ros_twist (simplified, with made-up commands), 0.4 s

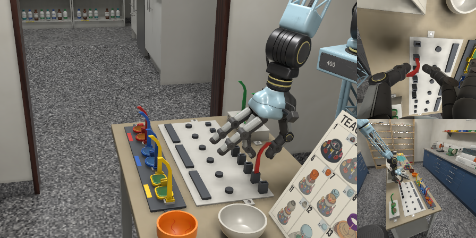R 643 155 94, 13 -4 -99, 95 -27 13, 28, tips 0 -27 176, 30 125 157, 0 25 178, -30 124 157. Base. Camera 1350 908 630, -47 -78 -41, -86 50 3

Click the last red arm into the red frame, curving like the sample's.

twist: {linear: {x: 0.008, y: -0.003, z: -0.022}, angular: {x: 0.00, y: 0.00, z: 0.00}}
gripper: {position: 0.015}
thumb: {thumb_x: 0.000, thumb_y: 0.017, thumb_z: -0.003}
index: {index_x: 0.000, index_y: -0.001, index_z: 0.003}
middle: {middle_x: 0.000, middle_y: -0.023, middle_z: -0.006}
ring: {ring_x: 0.000, ring_y: -0.001, ring_z: 0.002}
cmd_vel: {linear: {x: 0.000, y: 0.000}, angular: {z: 0.000}}
